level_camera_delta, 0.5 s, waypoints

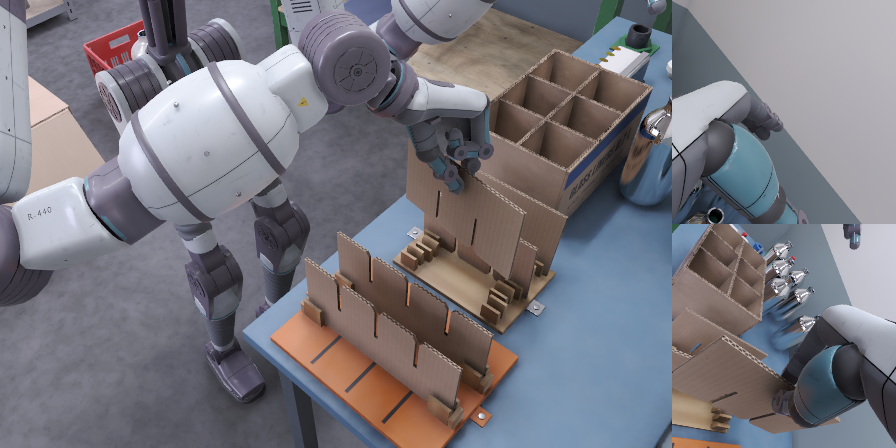R 136 587 617, 25 94 -23, 87 -11 49, 0, tips 21 50 153, 24 69 154, 9 56 78. L 464 444 826, 44 40 -80, -89 9 -45, 119, tips 21 14 152, 30 -130 154, 6 -130 154. Camera 1603, -3 74 68, 100 5 0

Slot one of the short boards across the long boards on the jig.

R484500447499568501500t501513496i502489496m500500500 L500499500t500500500
